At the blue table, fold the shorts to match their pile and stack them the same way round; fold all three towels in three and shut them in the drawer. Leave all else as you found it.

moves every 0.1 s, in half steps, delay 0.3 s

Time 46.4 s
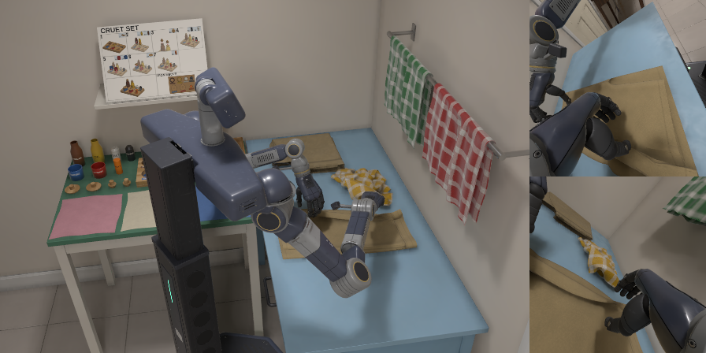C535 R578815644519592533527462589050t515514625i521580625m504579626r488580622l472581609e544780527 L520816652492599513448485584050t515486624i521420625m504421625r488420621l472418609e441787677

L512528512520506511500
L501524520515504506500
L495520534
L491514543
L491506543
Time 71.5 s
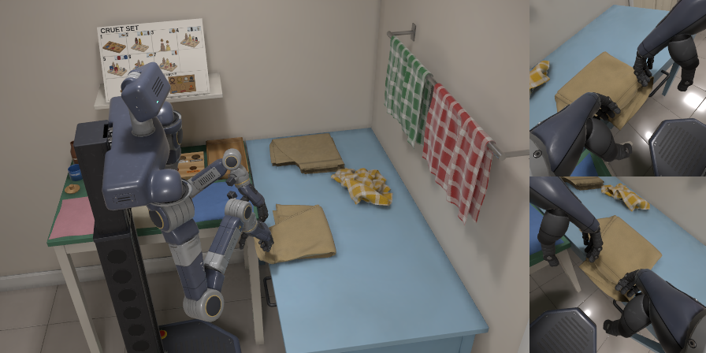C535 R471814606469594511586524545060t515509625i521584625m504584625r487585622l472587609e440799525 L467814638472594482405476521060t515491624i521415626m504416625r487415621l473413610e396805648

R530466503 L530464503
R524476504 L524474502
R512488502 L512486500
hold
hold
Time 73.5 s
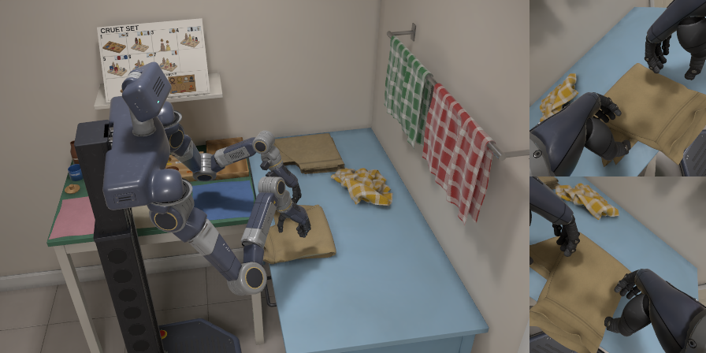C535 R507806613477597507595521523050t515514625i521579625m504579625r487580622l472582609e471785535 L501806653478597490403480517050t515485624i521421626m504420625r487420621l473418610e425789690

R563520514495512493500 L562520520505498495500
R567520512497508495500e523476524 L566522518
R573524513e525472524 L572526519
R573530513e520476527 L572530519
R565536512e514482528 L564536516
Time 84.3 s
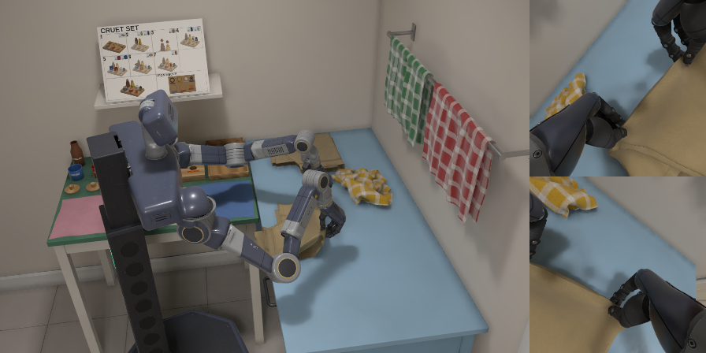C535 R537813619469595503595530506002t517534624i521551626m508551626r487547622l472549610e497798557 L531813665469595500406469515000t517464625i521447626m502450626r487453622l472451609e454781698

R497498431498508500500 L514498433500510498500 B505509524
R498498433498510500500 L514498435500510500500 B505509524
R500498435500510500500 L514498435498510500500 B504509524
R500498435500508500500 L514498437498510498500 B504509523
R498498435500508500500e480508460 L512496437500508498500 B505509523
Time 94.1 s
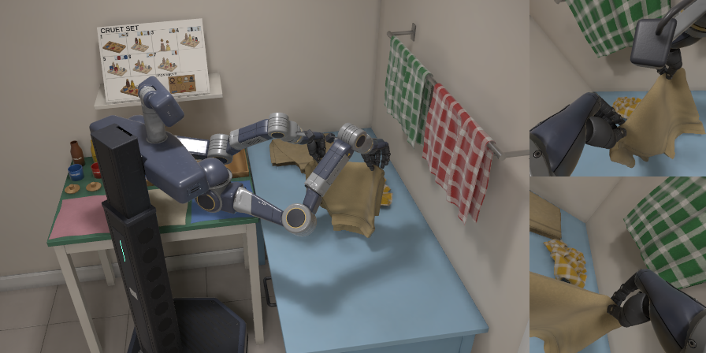C535 R578759640525597505551482584002t520535624i521552626m508551626r487547622l472549610e510762572 L533759652528596498434518427000t516463625i521447627m501450626r487453622l472451609e444757669

B520519566
B520520568
L493496495 B519519565
B517517558
B514514547
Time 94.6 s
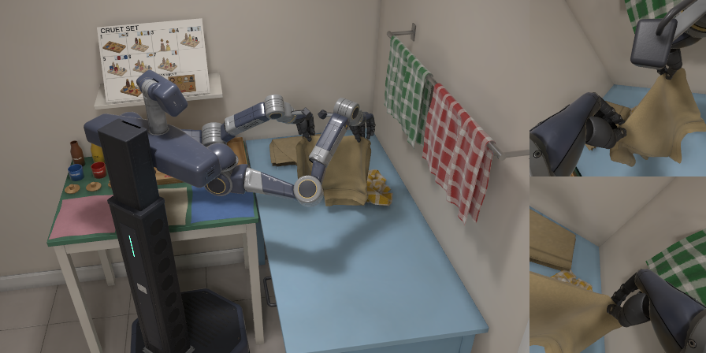C535 R572759693524597510532482593001t520535624i521552626m508551626r487547622l472549610e519762607 L525760695528596503451517415000t516463625i521447627m501450626r487453622l472451609e436757690

B510509534
B505504518
hold
hold
hold
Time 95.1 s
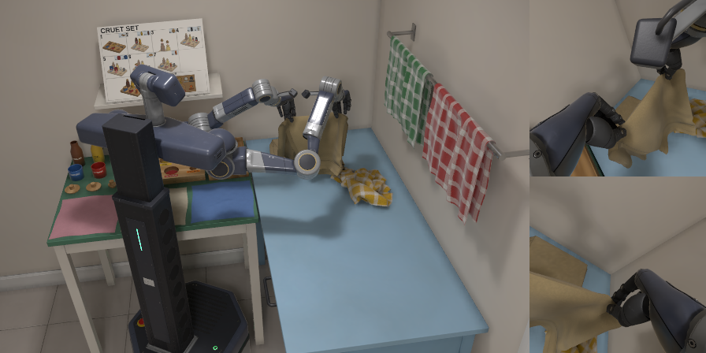C535 R557759735522597514515483597001t521535624i521552626m508550626r487547622l472549610e521762644 L511759729527596508467517407000t516463625i521447627m501450626r487453622l472451609e423757709

hold
hold
hold
hold
hold
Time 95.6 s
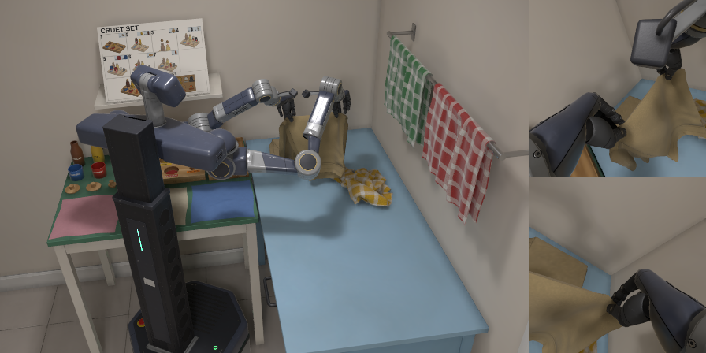C535 R557759734521597514515482597001t521535624i521552626m508550626r487547622l472549610e521762646 L511759728527596509467518407000t516463625i521446627m501450626r487453622l472451609e422757710

hold
L496498499
hold
hold
hold
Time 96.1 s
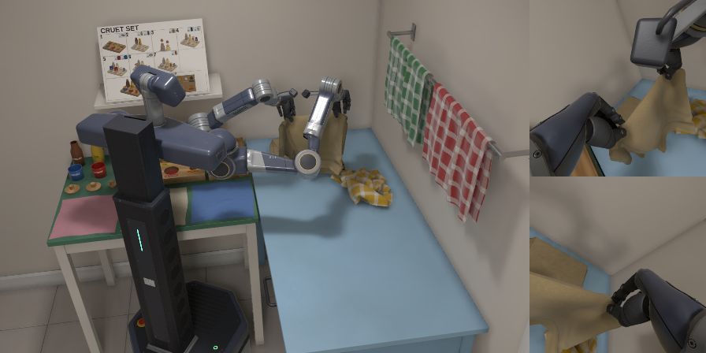C535 R557759734522597514515482597001t521535624i521552626m508550626r487547622l472549610e521762646 L511759728527596509467517407000t516463625i521446627m501450626r487453622l472451609e422757710

hold
hold
hold
hold
hold
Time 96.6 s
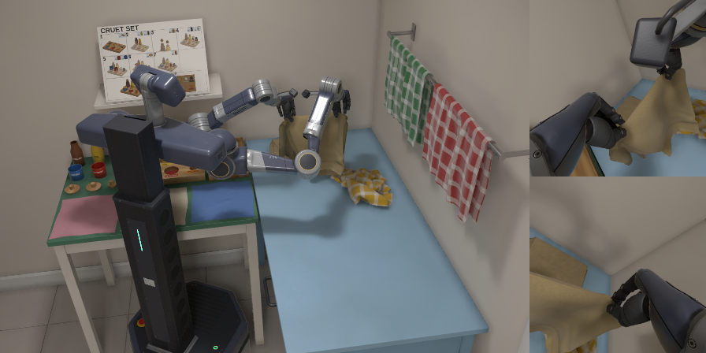C535 R557759734522597514515482597001t521535624i521552626m508550626r487547622l472549610e521762646 L511759728527596509467517407000t516463625i521447627m501450626r487453622l472451609e422757710

hold
hold
hold
hold
hold
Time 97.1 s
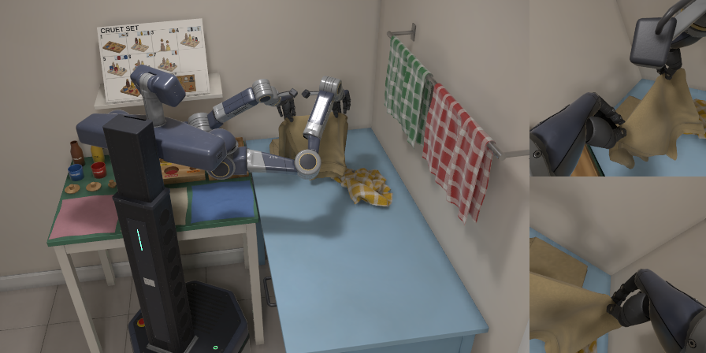C535 R557759734522597514515482597001t521535624i521552626m508550626r487547622l472549610e521762646 L511759728527596509467517407000t516463625i521447627m501450626r487453622l472451609e422757710

hold
hold
hold
hold
hold
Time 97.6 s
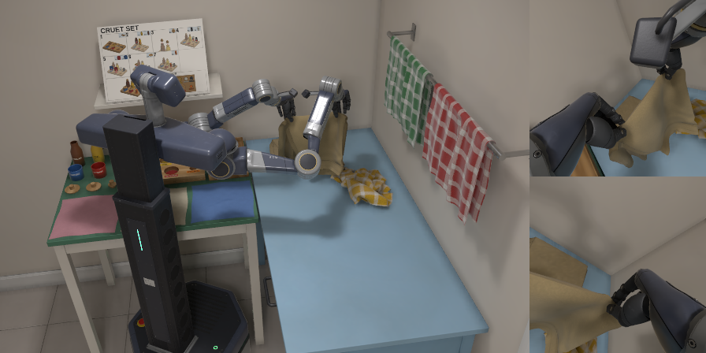C535 R557759734522597514515482597001t521535624i521552626m508550626r487547622l472549610e521762646 L511760728527596509467517407000t516463625i521447627m501450626r487453622l472451609e422757710

hold
hold
hold
hold
hold
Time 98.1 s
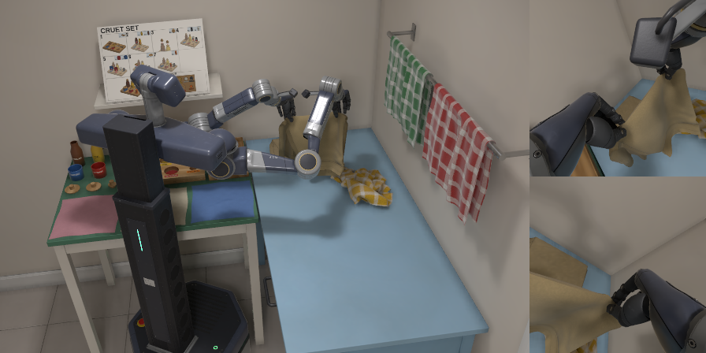C535 R557759734522597514515482597001t521535624i521552626m508550626r487547622l472549610e521762646 L511760728527596509467517407000t516463625i521447627m501450626r487453622l472451609e422757710

hold
hold
hold
hold
hold
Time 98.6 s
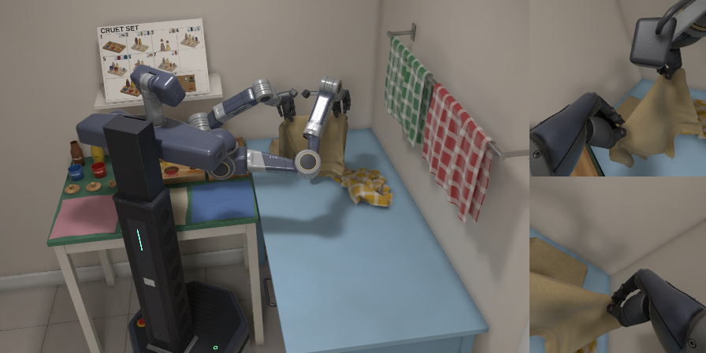C535 R557759734522597514515482597001t521535624i521552626m508550626r487547622l472549610e521762646 L511760728527596509467517407000t516463625i521447627m501450626r487453622l472451609e422757710

hold
hold
hold
hold
hold
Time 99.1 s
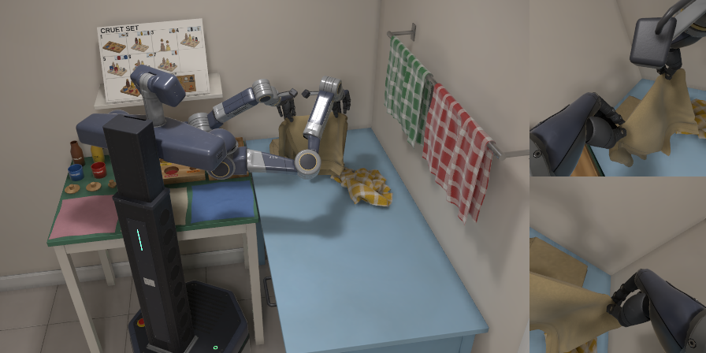C535 R557759734522597514515482597001t521535624i521552626m508550626r487547622l472549610e521762646 L511760728527596509467517407000t516463625i521447627m501450626r487453622l472451609e422757710

hold
hold
hold
hold
hold
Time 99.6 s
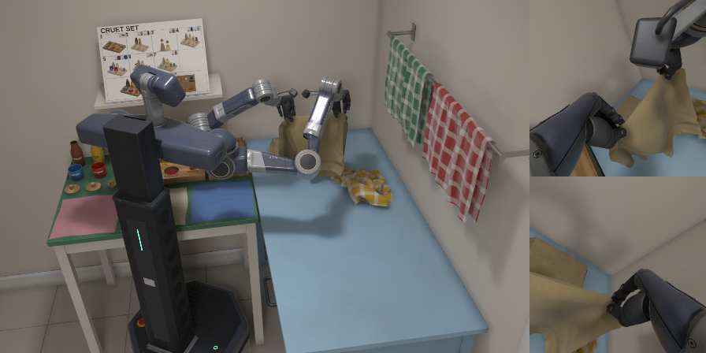C535 R557759734522597514515482597001t521535624i521552626m508550626r487547622l472549610e521762646 L511760728527596509467517407000t516463625i521447627m501450626r487453622l472451609e422757710

hold
hold
hold
hold
hold
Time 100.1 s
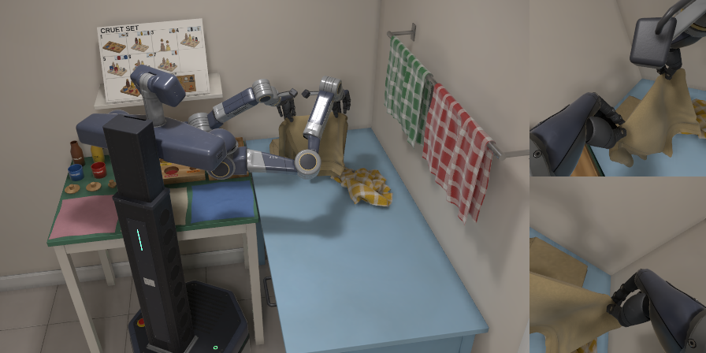C535 R557759734522597514515482597001t521535624i521552626m508550626r487547622l472549610e521762646 L511760728527596509467517407000t516463625i521447627m501450626r487453622l472451609e422757710

hold
hold
hold
hold
hold
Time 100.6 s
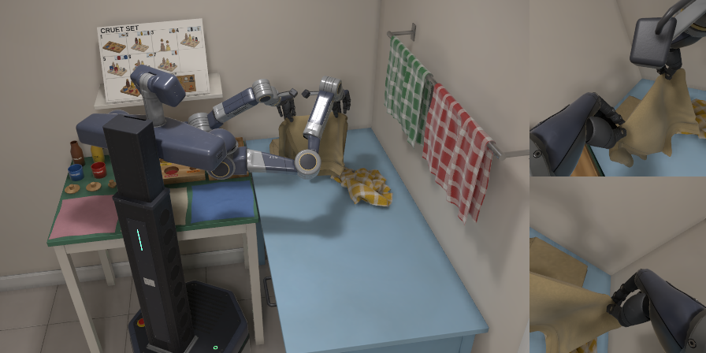C535 R557759734522597514515482597001t521535624i521552626m508550626r487547622l472549610e521762646 L511760728527596509467517407000t516463625i521447627m501450626r487453622l472451609e422757710

hold
hold
hold
hold
hold
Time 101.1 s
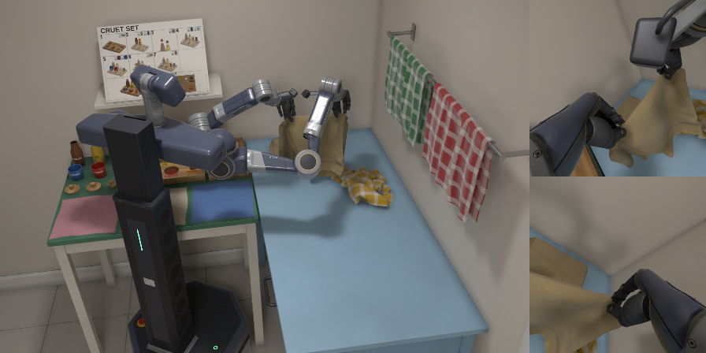C535 R557759734522597514515482597001t521535624i521552626m508550626r487547622l472549610e521762646 L511760728527596509467517407000t516463625i521447627m501450626r487453622l472451609e422757710

hold
hold
hold
hold
hold
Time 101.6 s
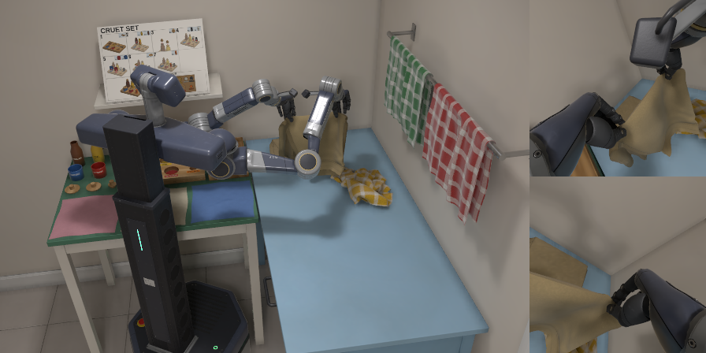C535 R557759734522597514515482597001t521535624i521552626m508550626r487547622l472549610e521762646 L511760728527596509467517407000t516463625i521447627m501450626r487453622l472451609e422757710

hold
hold
hold
hold
hold
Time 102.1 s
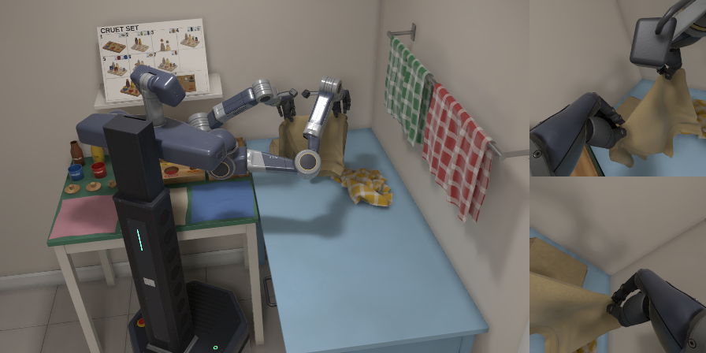C535 R557759734522597514515482597001t521535624i521552626m508550626r487547622l472549610e521762646 L511760728527596509467517407000t516463625i521447627m501450626r487453622l472451609e422757710

hold
hold
hold
hold
hold
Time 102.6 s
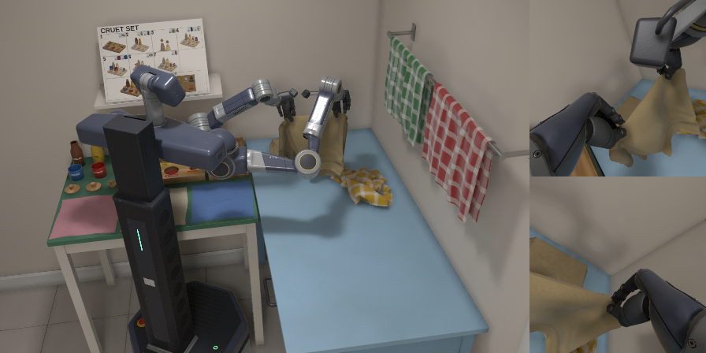C535 R557759734522597514515482597001t521535624i521552626m508550626r487547622l472549610e521762646 L511760728527596509467517407000t516463625i521447627m501450626r487453622l472451609e422757710

hold
R494508499 L492508499
R492520499 L488520498
R494532499 L488532502500502500500
R496540501500502500500 L487538504
R495542507 L489542508
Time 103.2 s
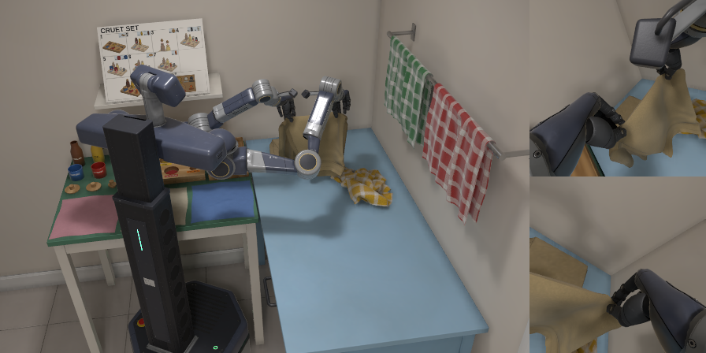C535 R556761734522597514515482597001t521535624i521552626m508550626r487547622l472549610e521764645 L510761728527596509467517407000t516463625i521447627m501450626r487453622l472451609e422760711

R496540514 L492540515
R495538519 L493538519
R494534523e498514510 L492534523
R496530528 L492530527
R495528532502500498500 L491528531502500498500
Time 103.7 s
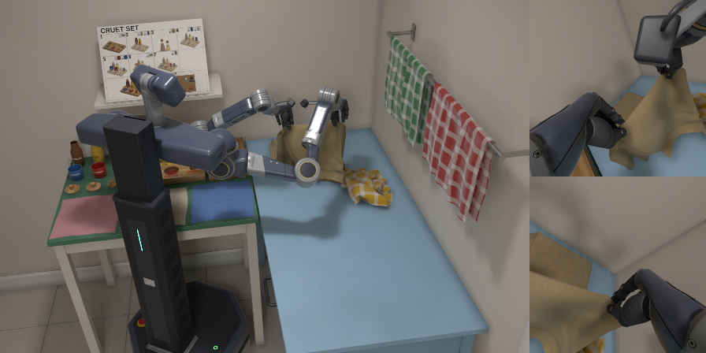C535 R556771736521597514515482597001t521535624i521552626m508550626r487547622l472549610e520770645 L509771730527596508466518407000t516463625i521446627m501450626r487453622l472451609e420769714

R492526535 L490526535
R494524538502500498500 L490524537
R494522538 L490522539502500498500
R494520538504500499500 L490520537
R492518539 L490518539502500498500
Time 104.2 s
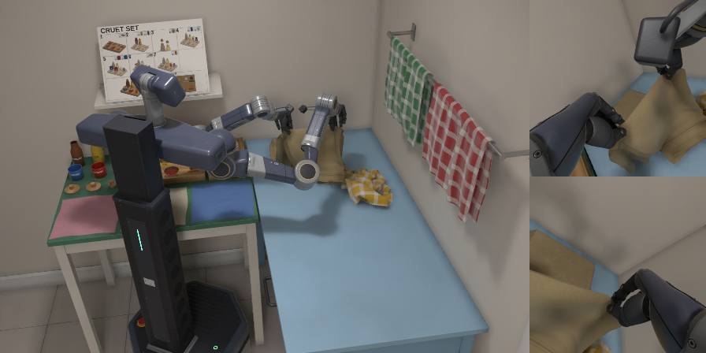C535 R555780744522597515515482597001t521535624i521552626m508550626r487547622l472549610e519775649 L508780739527596509467519408000t516463625i521446627m501450626r487453622l472451609e417776719

R494518540502502498500 L490518539504500499500
R494518540502502498500 L490518539
R494518540504500499500e496504524 L490520539
R494520538 L490522539502500498500
R494522536504500499500 L490522537504500499500
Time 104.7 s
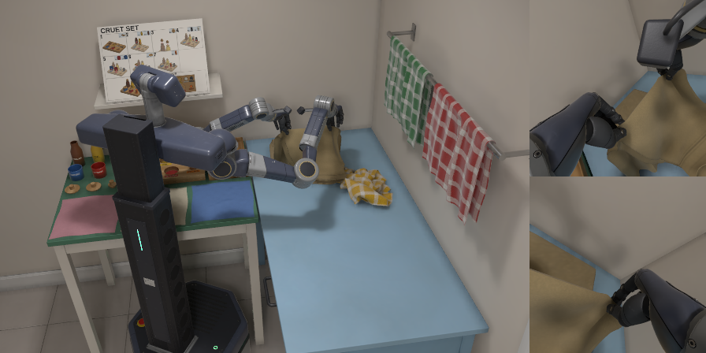C535 R553786756522596517515479597001t521535624i521552626m508550626r487547622l472549610e518777656 L507786750528595512467521408000t516463624i521446627m501450626r487453622l472451609e413781724

R492524535 L490524537504500499500
R495524534504502499500 L490526535
R493526533 L490528535502500498500
R495526532504500499500 L491526533504500499500
R496520526 L492520527
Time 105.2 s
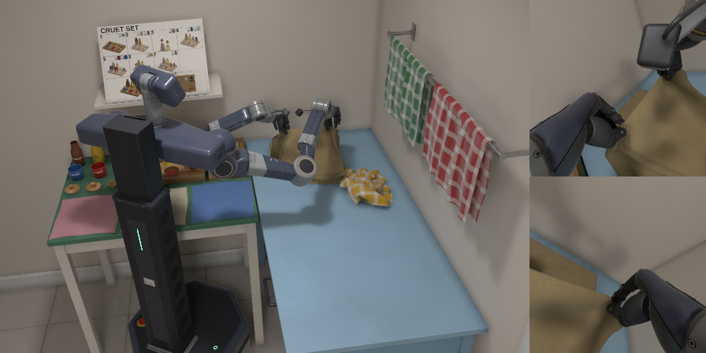C535 R552793766522595520515477596001t521535624i521552626m508550626r487547622l472549610e517779662 L505793760529595514467524409000t516463624i521446627m501450626r487453622l472451609e409785728

R496512515 L493514517
R497504508 L495506507
L496500501
hold
hold
